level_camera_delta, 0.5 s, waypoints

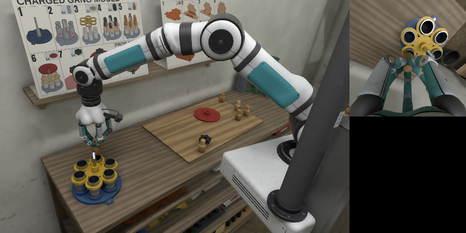R -238 561 737, 1 100 0, -96 1 -28, 16, tips 0 -16 146, 15 -5 146, 9 13 147, -10 13 146, -15 -5 147. Base. Camera 723, 4 52 86, 100 -7 0

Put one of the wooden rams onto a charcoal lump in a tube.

R497505498500500501485t500508496i489504493m492488493r507489493l513506492 B500500500
